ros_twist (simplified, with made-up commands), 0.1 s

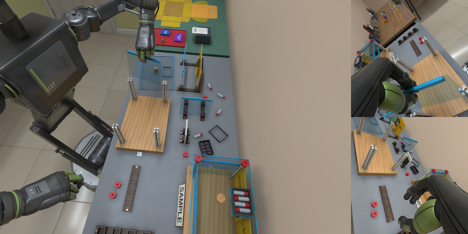R 390 -322 312, 3 8 -100, 42 90 9, 32, tips 16 23 124, 24 71 126, 6 70 125, -10 40 66, -21 39 60. L 333 244 337, -2 -1 -100, -30 95 0, 0, tips 14 -35 124, 25 -46 124, 7 -50 125, -10 -43 56, -22 -42 51. Base. Camera 711 -321 892, -20 52 -83, 92 39 3

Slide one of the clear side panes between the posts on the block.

right_twist: {linear: {x: 0.000, y: 0.000, z: 0.000}, angular: {x: 0.00, y: 0.00, z: 0.00}}
right_gripper: {position: 0.032}
right_thumb: {thumb_x: 0.000, thumb_y: 0.000, thumb_z: 0.000}
right_index: {index_x: 0.000, index_y: 0.000, index_z: 0.000}
right_middle: {middle_x: 0.000, middle_y: 0.000, middle_z: 0.000}
right_ring: {ring_x: 0.000, ring_y: 0.000, ring_z: 0.000}
right_little: {little_x: 0.000, little_y: 0.000, little_z: 0.000}
left_twist: {linear: {x: 0.000, y: 0.000, z: 0.000}, angular: {x: 0.00, y: 0.00, z: 0.00}}
left_gripper: {position: 0.000}
left_thumb: {thumb_x: 0.000, thumb_y: 0.000, thumb_z: 0.000}
left_index: {index_x: 0.002, index_y: -0.015, index_z: 0.009}
left_middle: {middle_x: 0.000, middle_y: 0.000, middle_z: 0.000}
left_ring: {ring_x: 0.000, ring_y: 0.000, ring_z: 0.000}
left_little: {little_x: 0.000, little_y: 0.000, little_z: 0.000}
cmd_vel: {linear: {x: 0.000, y: 0.000}, angular: {z: 0.00}}
